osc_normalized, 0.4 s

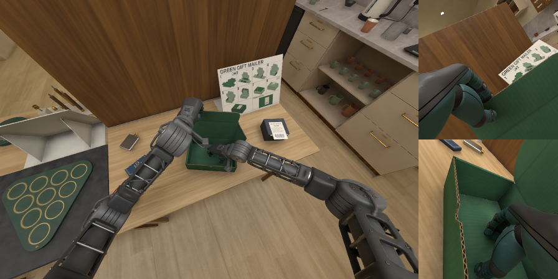R 522 -37 797, 0 1 -100, 63 77 0, 51, tips 16 14 124, 24 80 125, 6 79 125, -10 40 66. L 603 41 1073, 54 -11 -84, -82 16 -55, 3, tips 15 -36 124, 24 -55 126, 7 -53 125, -10 -41 66. Base. Head 0 60. Camera 227 0 1505, 50 0 -87, 0 -100 0

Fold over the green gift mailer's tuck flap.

[0.000, 0.000, 0.000, 0.000, 0.000, 0.000, -0.10, 0.000, 0.000, 0.000, 0.000, 0.000, 0.000, 0.000, 0.000, 0.000, 0.000, 0.000, 0.000, -0.120, 0.013, -0.051, -0.072, -0.408, 0.002, 1.00, 0.012, -0.081, -0.036, -0.011, 0.044, -0.021, -0.006, 0.030, -0.023, 0.000, 0.000, -0.019, 0.000, 0.000, 0.000, 0.000, 0.000]
